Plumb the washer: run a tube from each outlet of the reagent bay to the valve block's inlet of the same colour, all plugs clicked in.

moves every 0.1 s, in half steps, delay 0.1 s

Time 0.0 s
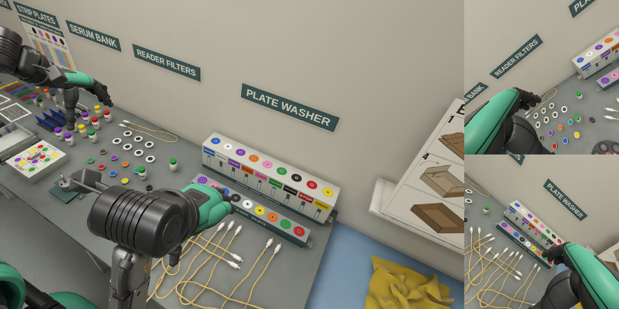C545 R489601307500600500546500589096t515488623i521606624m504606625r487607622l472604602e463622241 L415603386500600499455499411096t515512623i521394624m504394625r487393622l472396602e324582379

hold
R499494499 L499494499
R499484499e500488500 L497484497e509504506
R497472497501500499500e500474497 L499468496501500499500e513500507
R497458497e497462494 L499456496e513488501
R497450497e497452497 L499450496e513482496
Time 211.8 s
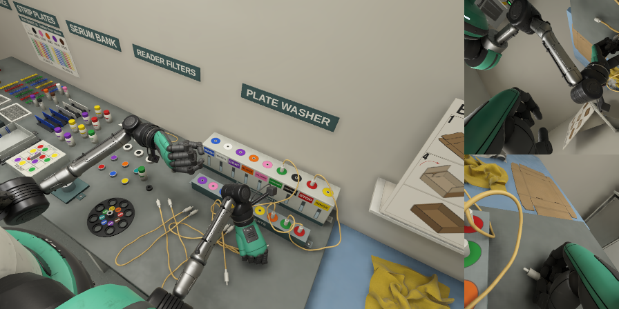C545 R530689336514599506537500407000t518537605i519553606m507544571r490540563l479539556e474646282 L488619368600491504496500600006t517468606i518438608m506456574r490460566l479461559e376642345

Rt500501500i500499500m500500497r500500497l500500498
Rm500500497l500501498
Rt500502499i500498499m500500497r500501498
Rt500503499i500497499
Ri501496499m500501498r499501498l500501499
Rt501504498i501496498m500501498l500501498
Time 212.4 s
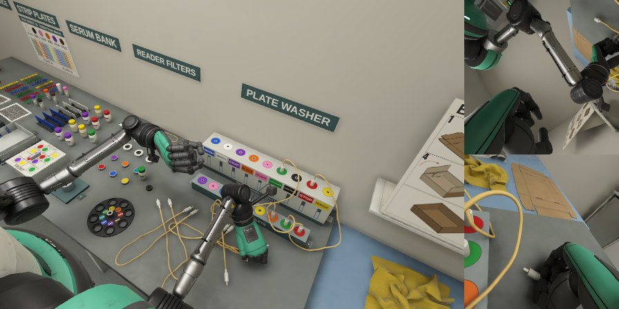C545 R530689336514599506537500407000t518537605i519553607m507544566r491541559l479541553e474646282 L488619368600491504496500600006t517468606i518438608m506456574r490460566l479461559e376642345

R503498497500496500500t501509496i502492496m500500499r499501499l500500499
R504494493501490499500t502515491i503487491e504510479
R508486480503480494500t501514492i501487492m500500499r500501499e514522452
R514478463504462493500t501509495i500492495r500501498l500501499e529530416
R517476446501444496500t501508497i501492496m500501498e539532384
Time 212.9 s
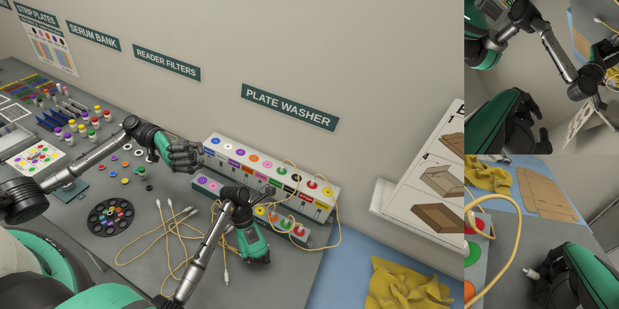C545 R531688334515599508544500410000t518538605i520552607m507544564r490542558l478541552e476648277 L488619368600491504496500600006t517468606i518438608m506456574r490460566l479461559e376642345

R517482429499428501500t502509496r500501499e538524360
R518490416493418504500t501511494i502489493e535512346
R519492412490412504500t502513493i503487492e526496340
R519494412490410504500t502515491i502486490e526474337
R519494412489410503500t502517490i503484489
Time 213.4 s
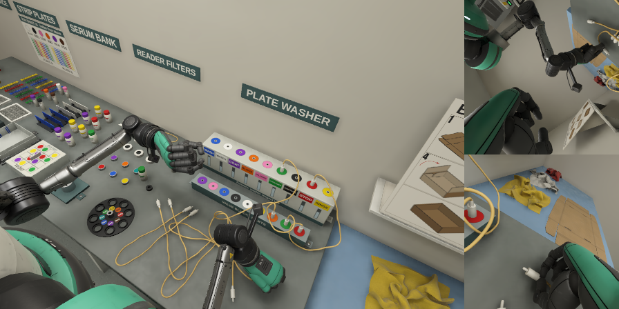C545 R536684316506599512589500455000t517538606i520552608m507545562r490543556l478542551e485653241 L488619368600491504496500600006t517468606i518438608m506456574r490460566l479461559e376642345

R519492412486410500500t503519488i504483487
R518494411486410497500i504482487
R515496414486410494500
R514496421484412493500
R505492446482420487500
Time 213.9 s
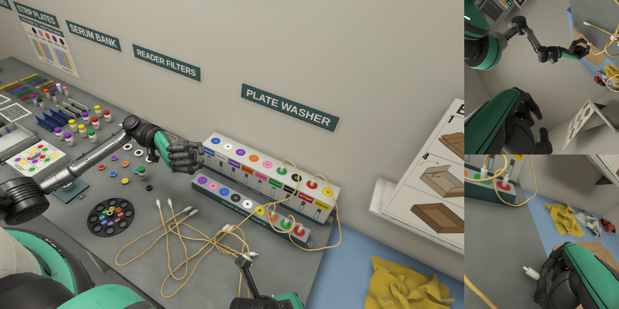C545 R541682292501600501594499535000t517539606i519552608m507545562r490543556l478542551e494631200 L488619367600491504496500600006t517468606i518438608m506456574r490460566l479461559e376642345

R493488487476432479500e555420470
R479486530472446472500
R469484565469460466500t503516490i504485489r500501499l500500499
R466480582472470461500t502512494i503489493e564552583
R471474598476468459500t501510495i502490494e529582596
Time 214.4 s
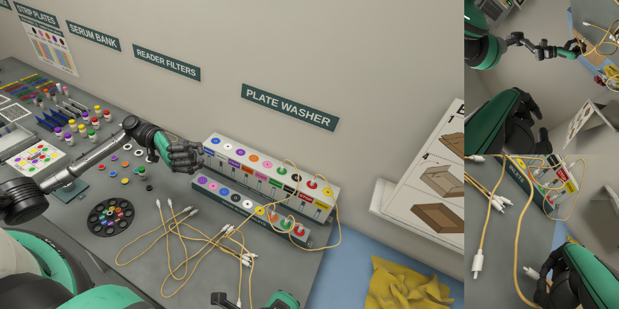C545 R539679292524595483559500581000t517539606i519552608m507545562r490543556l478542551e510616196 L488619367600491504496500600006t517468606i518438608m506456574r490460566l479461559e376642345

R472472610479460459500t502509495i502491494e513586603
R478470616483454460500t502510494i502490493
R485468617489450463500t502513493i503488492
R491468617494450466500t502515491i503486490
R491470615497450466500t502516490i503485489l501500501
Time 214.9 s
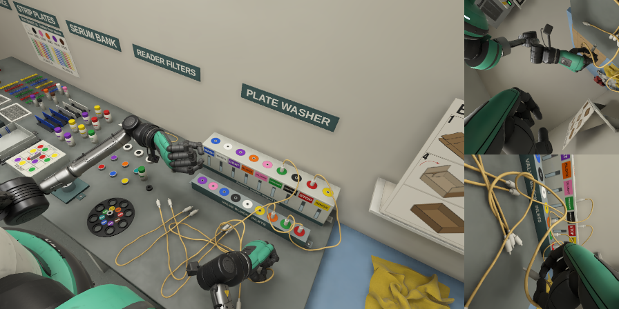C545 R535671320564575483526500596000t517538607i519552609m507545562r490544555l478542550e516633222 L488619368600491504496500600006t517468606i518438608m506456574r490460566l479461559e376642345

R489470613501448467500t503518488i504483487
R489470613504448467500t503520487i504482486
R495474608506452469500
R500482599508458472500
R510494581508468477500
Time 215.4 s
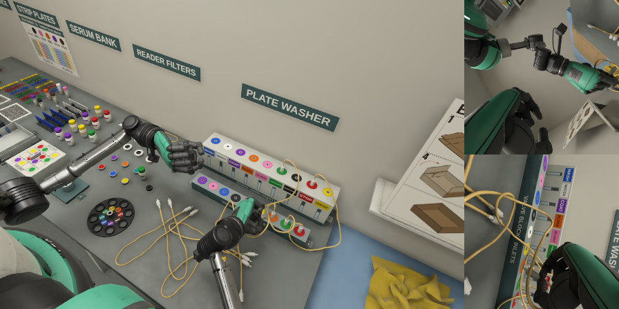C545 R534661354585549518479500598000t517539606i519553609m507545562r490544556l478542551e520636241 L488619368600491504496500600006t517468606i518438608m506456574r490460566l479461559e376642345

R519506561506480483500
R521510538504490490500
R518512521504496496500
R511508508t503519488
Rt502514491i503486490l500500499
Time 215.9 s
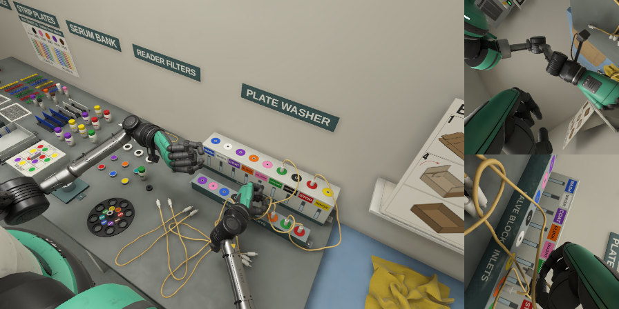C545 R538662366588538530467501594000t517539606i519553609m507545562r490544556l478542551e520637246 L488619368600491504496500600006t517468606i518438608m506456574r490460566l479461559e376642345

Rt502510494i502490493m500500499
Rt502509495i502490494
Rm499500500
Rm500500501l500500501
hold
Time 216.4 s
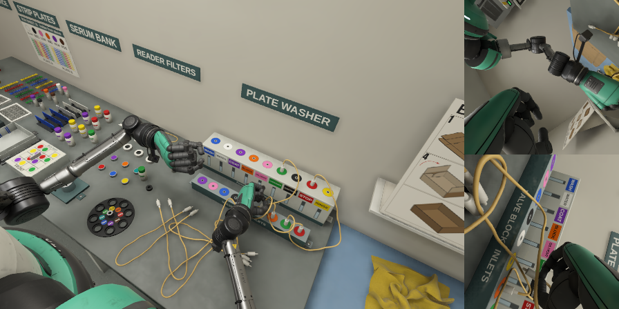C545 R538662366587538531467500594000t517538607i519552609m506545562r490544555l478542550e520637246 L488619368600491504496500600006t517468606i518438608m506456574r490460566l479461559e376642345

hold
hold
R504508507504500496500
R506516514507500493500
R503520511506500494500
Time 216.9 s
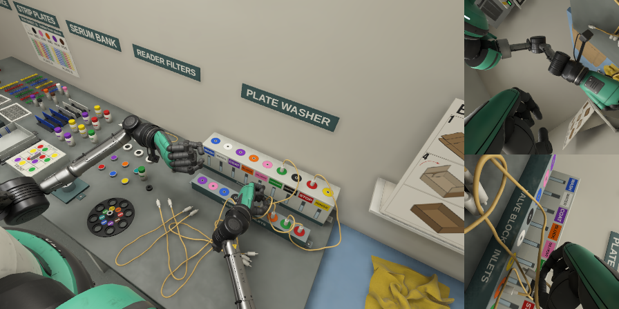C545 R539663367588536531467499594000t517538607i519553609m507545562r490544555l478542551e520637247 L488619368600491504496500600006t517468606i518438608m506456574r490460566l479461559e376642345

R501518507504500496500
hold
hold
hold
R499500499
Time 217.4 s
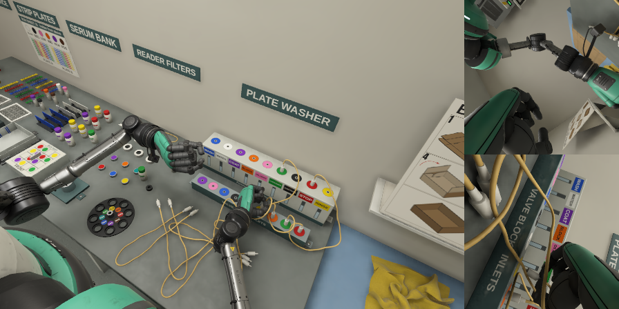C545 R539666369589532532467497594000t517538607i519553609m507545562r490544555l478542551e517639248 L488619368600491504496500600006t517468606i518438608m506456574r490460566l479461559e376642345

hold
hold
R499504499497498500500
R496508496494498497500
R497510497
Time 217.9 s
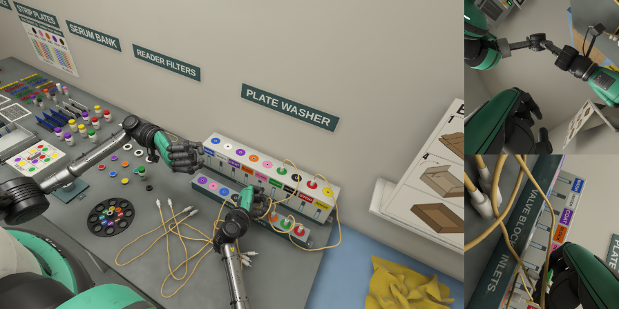C545 R539667368589533533466498594000t517538607i519553609m507545562r490544555l478542551e517639247 L488619368600491504496500600006t517468606i518438608m506456574r490460566l479461559e376642345

R499510499
R499508499
R499508499
R499508499t502512493i503488492
R499508499t502514492i503487491
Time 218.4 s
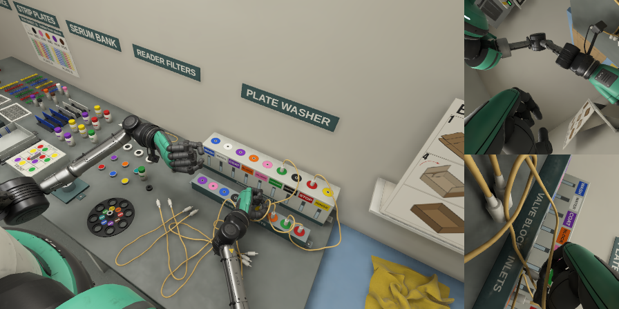C545 R539669368589532532466500594000t517538607i519553609m507545562r490544555l478542551e517639247 L488619368600491504496500600006t517468606i518438608m506456574r490460566l479461559e376642345

R494508497t503516490i504485489
R490508496t503517489i504483488
R486508494499500501500t503519487i504482486
R484510493t504520486i505481485
R486512494
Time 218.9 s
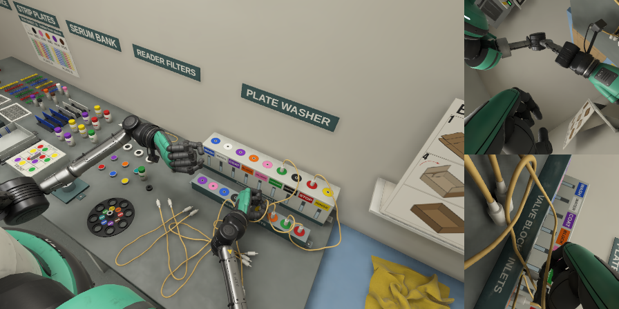C545 R538669367589532532466500594000t516539607i519553609m507545562r490544555l478542551e516640247 L488619368600491504496500600006t517468606i518438608m506456574r490460566l479461559e376642345

R491516494t504520487
hold
hold
hold
R501518496
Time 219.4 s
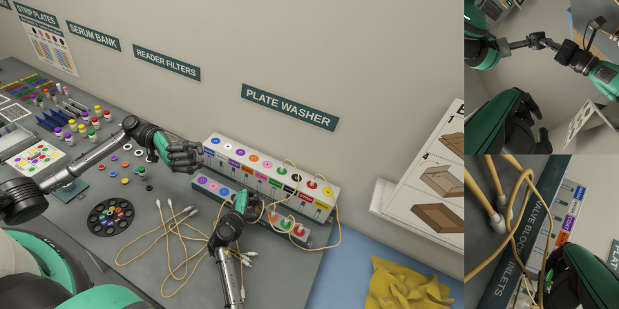C545 R536669367589532533466499594000t516539607i519553610m507545562r490544555l478542551e515640247 L488619367600491504496500600006t517468606i518438608m506456574r490460566l479461559e376642345

R503522494e503498497
R503528492
R503532492
R503536492
R506532491
